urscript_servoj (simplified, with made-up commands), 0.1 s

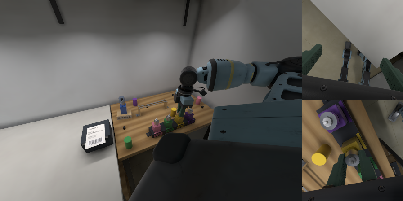R joints 92 117 -64 130 99 -80 156, 274 -511 94, 0 0 -100, -63 77 0, 24. L joints 151 34 -90 105 118 -99 73, 442 134 272, 0 0 -100, 0 -100 0, 110. Torso joints 342. Head -57 34. Camera 183 -74 460, 45 -69 -57, -84 -54 0
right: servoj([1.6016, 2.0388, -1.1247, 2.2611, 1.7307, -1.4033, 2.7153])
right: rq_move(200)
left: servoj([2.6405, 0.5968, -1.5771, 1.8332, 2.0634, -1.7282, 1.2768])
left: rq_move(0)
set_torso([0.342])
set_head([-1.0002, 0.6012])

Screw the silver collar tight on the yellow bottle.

right: servoj([1.6122, 2.0355, -1.1294, 2.2605, 1.7285, -1.4108, 2.8707])
right: rq_move(255)
left: servoj([2.6414, 0.5968, -1.5765, 1.8325, 2.0641, -1.7290, 1.2766])
set_head([-0.9990, 0.6014])
